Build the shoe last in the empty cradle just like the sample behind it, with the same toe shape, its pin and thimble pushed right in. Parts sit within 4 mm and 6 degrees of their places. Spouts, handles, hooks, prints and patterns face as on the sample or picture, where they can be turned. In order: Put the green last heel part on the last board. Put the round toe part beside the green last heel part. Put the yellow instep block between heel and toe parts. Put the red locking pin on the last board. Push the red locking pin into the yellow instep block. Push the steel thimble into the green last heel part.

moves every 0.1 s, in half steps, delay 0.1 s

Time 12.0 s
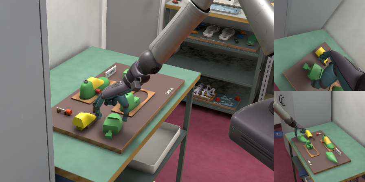C528 R492674535500600500401500515072t515504624i524590625m506590625r490540566l479539560e567548521

R500550500
R502548500
R502538500
R502524500
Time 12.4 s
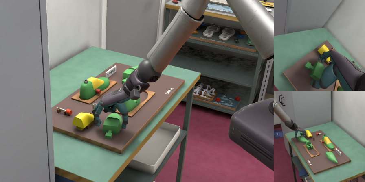C528 R492682535500600500401500515072t515504624i524590625m506590625r490540566l479539560e560553517

hold
hold
hold
hold
Rt500508500i500494500m500494500
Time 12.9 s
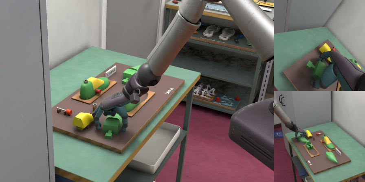C528 R492684535499600500401499515072t515504624i524590625m506590625r490540566l479539560e558555516

Rt500514500i500487500m500488500
Rt500514500m500488500
Rt500511500i500488500m500488500
Rt500507500i500499500m500497499r500500499l500500499
